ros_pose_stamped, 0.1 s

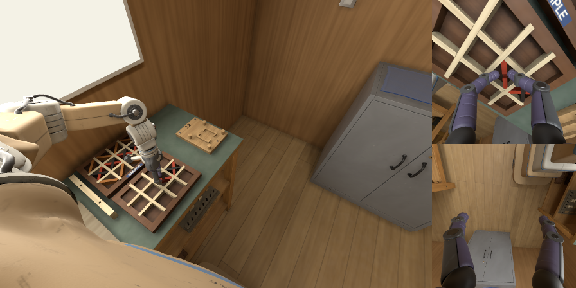R 263 -375 343, 0 0 -100, 0 100 0, 126, tips 0 -74 146, 0 74 147. L 305 434 45, -3 -4 -100, 73 69 -6, 13, tips 0 14 145, 0 -16 146. Base. Head 31 49. Camera 82 41 692, 56 34 -75, 52 -85 0
right_pose: {position: {x: 0.2634, y: -0.3745, z: 0.3434}, orientation: {x: 0.000, y: -1.000, z: -0.001, w: 0.001}}
right_gripper: {position: 0.1261}
right_thumb: {thumb_x: 0.0000, thumb_y: -0.0744, thumb_z: 0.1461}
right_index: {index_x: 0.0000, index_y: 0.0736, index_z: 0.1467}
left_pose: {position: {x: 0.3046, y: 0.4341, z: 0.0454}, orientation: {x: -0.395, y: -0.918, z: 0.027, w: 0.007}}
left_gripper: {position: 0.0135}
left_thumb: {thumb_x: 0.0000, thumb_y: 0.0144, thumb_z: 0.1454}
left_index: {index_x: 0.0000, index_y: -0.0157, index_z: 0.1460}
base: {forward: 0.0000, left: 0.0000, turn_left: 0.000}
head: {pan: 0.549, tilt: 0.851}

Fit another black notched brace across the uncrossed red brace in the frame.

right_pose: {position: {x: 0.2635, y: -0.3748, z: 0.3433}, orientation: {x: 0.000, y: -1.000, z: -0.001, w: 0.000}}
left_pose: {position: {x: 0.2960, y: 0.4375, z: 0.0524}, orientation: {x: -0.376, y: -0.926, z: 0.028, w: 0.007}}
left_gripper: {position: 0.0172}
left_thumb: {thumb_x: 0.0000, thumb_y: 0.0165, thumb_z: 0.1454}
left_index: {index_x: 0.0000, index_y: -0.0164, index_z: 0.1461}
base: {forward: 0.0002, left: 0.0000, turn_left: 0.000}
